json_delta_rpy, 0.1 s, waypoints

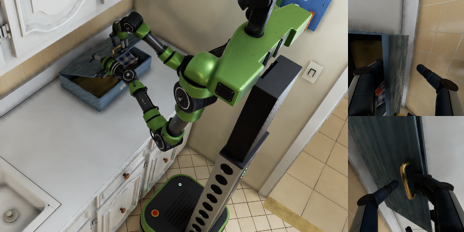R 699 -76 261, 10 -1 -99, -99 10 -10, 30, tips 0 -24 145, 12 23 146, -12 23 146. L 700 93 234, 81 3 -59, 59 3 81, 45, tips 0 32 146, 12 -30 147, -12 -30 147. Base. Camera -265 1050 1539, 28 -58 -77, -79 -59 15

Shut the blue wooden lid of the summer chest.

{"right": {"position": {"x": -0.5, "y": -0.2, "z": 0.8}, "grip": 0.21, "thumb": {"thumb_x": 0.0, "thumb_y": 1.9, "thumb_z": -0.1}, "index": {"index_x": 0.0, "index_y": -2.0, "index_z": -1.0}, "middle": {"middle_x": 0.0, "middle_y": -1.9, "middle_z": -0.1}}, "left": {"position": {"x": 0.1, "y": 0.2, "z": 0.5}, "grip": 0.35, "thumb": {"thumb_x": 0.0, "thumb_y": -0.1, "thumb_z": 0.0}, "index": {"index_x": 0.0, "index_y": 0.4, "index_z": 0.1}, "middle": {"middle_x": 0.0, "middle_y": 1.2, "middle_z": 0.2}}, "base": {"forward": 0.0, "left": 0.3, "turn_left": 0.0}}
